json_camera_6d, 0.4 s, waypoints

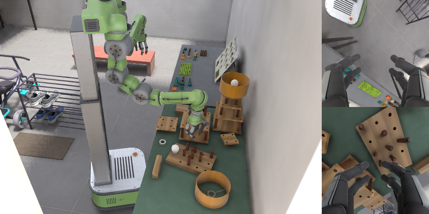R 193 152 1610, -1 80 60, -78 37 -51, 29, tips 18 -22 147, 18 22 147, -18 21 147, -18 -22 146. L -158 -450 2239, -1 81 59, -53 -51 68, 69, tips 18 43 147, 18 -43 147, -18 -43 146, -18 43 147. Base. Camera 1228, 1 -81 -59
{"right": {"position": [0.193, 0.152, 1.610], "rotation": [0.630, 0.471, -0.618, -0.777, 0.370, -0.509], "gripper": 0.029, "thumb": [0.018, -0.022, 0.147], "index": [0.018, 0.022, 0.147], "middle": [-0.018, 0.021, 0.147], "ring": [-0.018, -0.022, 0.146]}, "left": {"position": [-0.158, -0.450, 2.239], "rotation": [-0.849, 0.303, -0.433, -0.528, -0.506, 0.682], "gripper": 0.069, "thumb": [0.018, 0.043, 0.147], "index": [0.018, -0.043, 0.147], "middle": [-0.018, -0.043, 0.146], "ring": [-0.018, 0.043, 0.147]}, "base": [0.000, 0.000, 0.000]}

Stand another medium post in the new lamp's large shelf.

{"right": {"position": [0.166, 0.213, 1.579], "rotation": [0.901, 0.266, -0.342, -0.433, 0.531, -0.728], "gripper": 0.029, "thumb": [0.018, -0.022, 0.147], "index": [0.018, 0.023, 0.147], "middle": [-0.018, 0.022, 0.147], "ring": [-0.018, -0.022, 0.146]}, "left": {"position": [-0.158, -0.450, 2.239], "rotation": [-0.849, 0.303, -0.433, -0.528, -0.507, 0.681], "gripper": 0.070, "thumb": [0.018, 0.043, 0.147], "index": [0.018, -0.043, 0.146], "middle": [-0.018, -0.043, 0.146], "ring": [-0.018, 0.042, 0.146]}, "base": [0.000, 0.000, 0.000]}
